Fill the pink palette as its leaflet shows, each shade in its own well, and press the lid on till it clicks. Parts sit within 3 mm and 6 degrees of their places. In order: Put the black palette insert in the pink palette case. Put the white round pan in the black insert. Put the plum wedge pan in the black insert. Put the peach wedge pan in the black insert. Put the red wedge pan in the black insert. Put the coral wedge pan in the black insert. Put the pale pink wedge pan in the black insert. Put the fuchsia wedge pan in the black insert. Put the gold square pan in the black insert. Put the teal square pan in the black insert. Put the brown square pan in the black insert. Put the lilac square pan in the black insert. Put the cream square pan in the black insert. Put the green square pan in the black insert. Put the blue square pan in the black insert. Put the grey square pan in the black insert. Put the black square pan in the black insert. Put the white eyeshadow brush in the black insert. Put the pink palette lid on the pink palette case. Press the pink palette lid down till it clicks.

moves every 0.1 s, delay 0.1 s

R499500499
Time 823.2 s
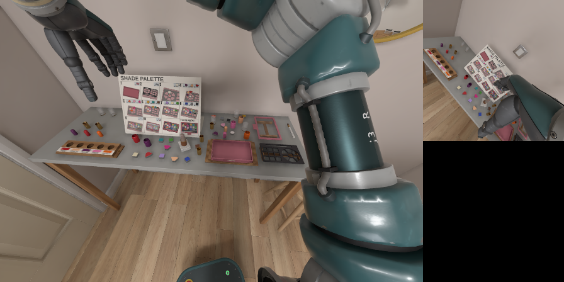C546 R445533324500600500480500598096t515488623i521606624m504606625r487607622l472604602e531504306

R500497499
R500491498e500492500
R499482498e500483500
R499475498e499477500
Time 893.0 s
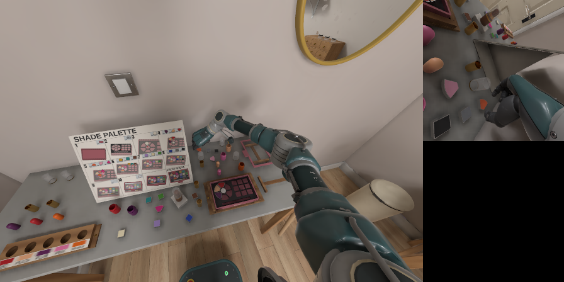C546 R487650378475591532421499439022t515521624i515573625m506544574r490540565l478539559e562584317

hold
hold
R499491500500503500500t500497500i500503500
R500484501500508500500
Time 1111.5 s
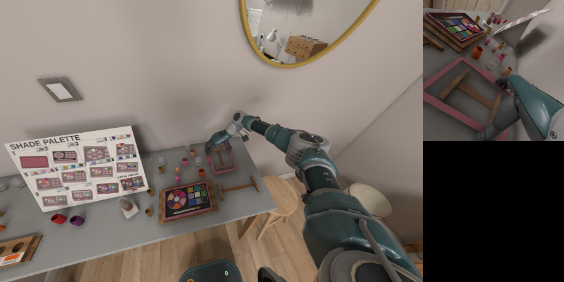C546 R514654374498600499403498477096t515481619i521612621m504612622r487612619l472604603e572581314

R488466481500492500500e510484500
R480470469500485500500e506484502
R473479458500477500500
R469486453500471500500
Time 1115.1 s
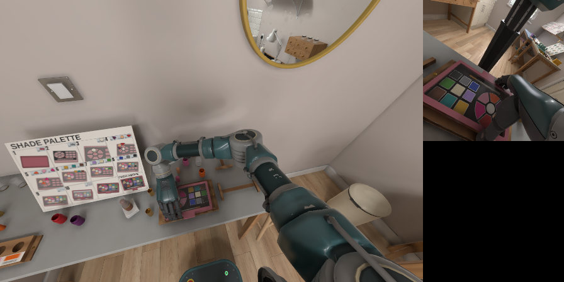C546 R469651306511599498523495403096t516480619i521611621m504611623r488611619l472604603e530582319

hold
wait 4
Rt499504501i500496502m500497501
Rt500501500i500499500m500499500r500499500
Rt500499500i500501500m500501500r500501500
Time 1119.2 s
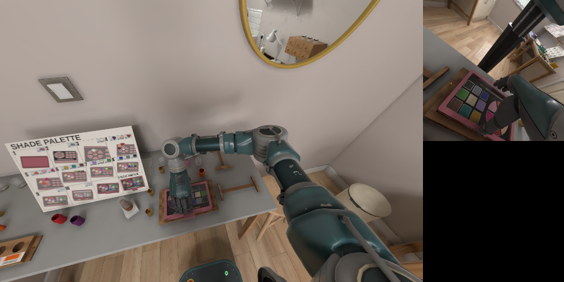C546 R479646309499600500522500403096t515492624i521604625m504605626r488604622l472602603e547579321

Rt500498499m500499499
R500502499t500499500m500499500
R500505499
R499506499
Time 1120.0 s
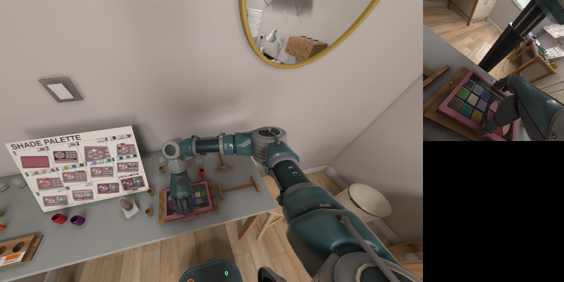C546 R479647309499600499523499403096t515490624i521602625m504603625r488603622l472602603e546581321

R499500499500500500500
R499499499501500500500
hold
Rt501501500
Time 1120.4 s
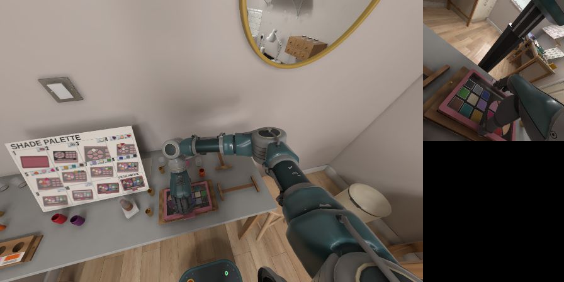C546 R479647309499600498523498403096t515490624i521602625m504603625r488603622l472602603e547581320

R500501499
hold
hold
R500491499502500499500t500494498i500505498m500506499r500505499l500504498
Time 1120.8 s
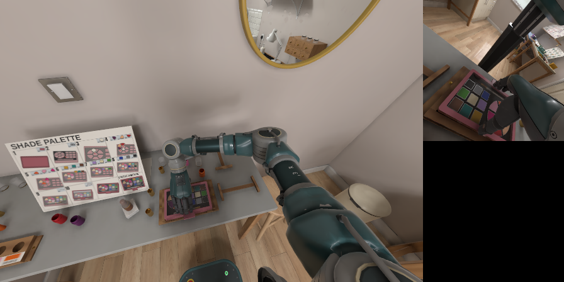C546 R479647309499600499523499403096t515492624i521602625m504603625r488603622l472602603e547581321

R500475499t500489495i500509495m500511496r500511495l500509494
R500456494t500486493i500514492m500516492r500512494l499514490
R502443487t501483490i500517489m500514491r500517488l498516487e509472506
R505446475t499482487i500515489m500516487r500517487l497515485e510472505
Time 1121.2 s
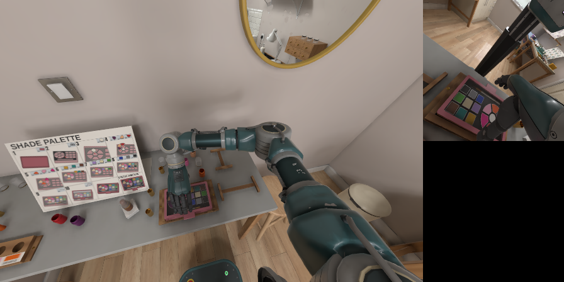C546 R479632307500600500522500403096t516477617i521616618m504618618r488617615l472615594e549574322

R508459463i500512491
R509477458t499493493i500509493m500508493r500508494
R508489462r500503498
R505497474
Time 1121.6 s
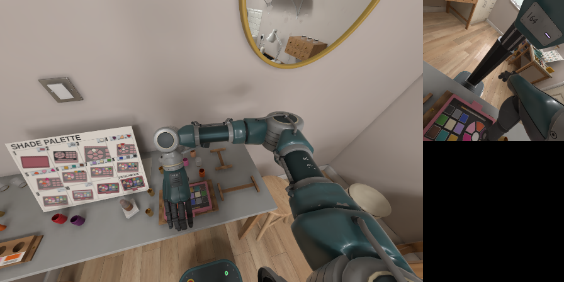C546 R482620294499600501523501403096t515464607i521628608m504629608r488630605l469625584e552569323

R502500487
hold
R499500499
hold
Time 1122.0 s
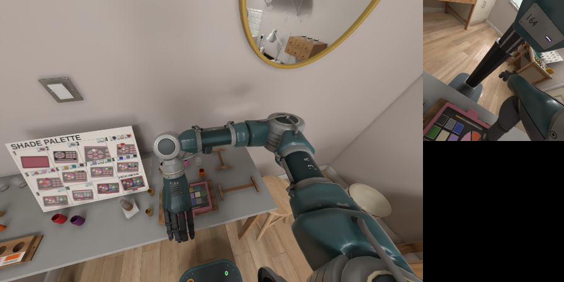C546 R483620289500600500522501403096t515464606i521630607m504630608r488631605l469625583e553569323

hold
hold
hold
hold
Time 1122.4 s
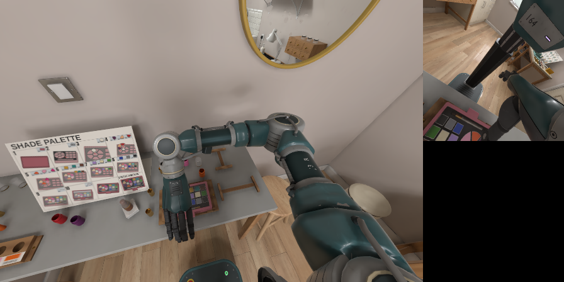C546 R483620289500600500522500403096t515464606i521630607m504630608r488631605l469625583e553570323

hold
hold
hold
hold
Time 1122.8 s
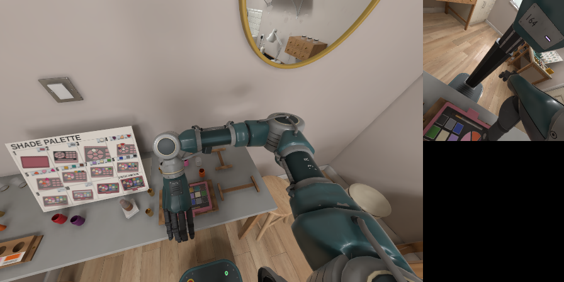C546 R483620290500600500522500403096t515464606i521630607m504630608r488631605l469625583e553570323

done
